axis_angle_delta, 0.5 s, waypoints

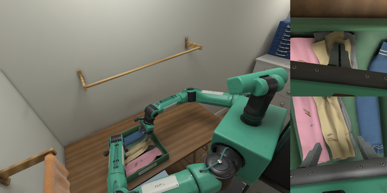R 565 230 914, 16 39 -91, 95 -31 3, 80. L 606 401 809, 6 -3 -100, 89 -46 6, 2. Base. Camera 29 605 1730, 61 -52 -60, -71 -69 -13

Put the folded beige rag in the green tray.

right position: 0.0 0.0 0.0
left position: -0.2 0.1 1.5; rotation: -0.41 -0.87 0.28 11.4; gripper: 0.2
base: 0.0 0.0 0.0
